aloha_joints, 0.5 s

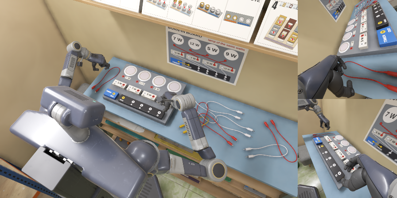R joints 57 66 -68 112 83 -79 22, 424 -114 171, -23 29 -93, 84 54 -4, 27, tips 15 25 124, 23 67 126, 7 67 125, -10 40 66, -21 39 59. L joints 52 62 -41 49 73 -92 -72, 558 414 63, 0 -1 -100, -57 82 -1, 23, tips 16 -19 107, 17 -72 108, 6 -43 74, -10 -40 67, -21 -39 59. Torso joints 526. Base. Camera -112 -432 1202, 44 33 -83, 48 -87 -9
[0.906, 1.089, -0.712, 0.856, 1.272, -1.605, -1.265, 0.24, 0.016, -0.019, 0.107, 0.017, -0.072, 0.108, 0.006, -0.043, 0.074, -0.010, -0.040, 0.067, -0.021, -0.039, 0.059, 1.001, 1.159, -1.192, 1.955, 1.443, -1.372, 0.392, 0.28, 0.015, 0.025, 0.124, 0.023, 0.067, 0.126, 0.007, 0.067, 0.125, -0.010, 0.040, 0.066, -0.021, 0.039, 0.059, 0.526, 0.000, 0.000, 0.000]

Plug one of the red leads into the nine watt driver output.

[0.889, 1.090, -0.717, 0.820, 1.265, -1.582, -1.301, 0.14, 0.016, -0.025, 0.106, 0.017, -0.064, 0.108, 0.006, -0.044, 0.074, -0.010, -0.040, 0.066, -0.021, -0.039, 0.060, 0.558, 1.143, -1.214, 1.633, 1.478, -1.222, 0.257, 0.25, 0.015, 0.027, 0.124, 0.023, 0.067, 0.125, 0.006, 0.067, 0.125, -0.010, 0.040, 0.067, -0.021, 0.039, 0.059, 0.527, 0.000, 0.000, 0.000]
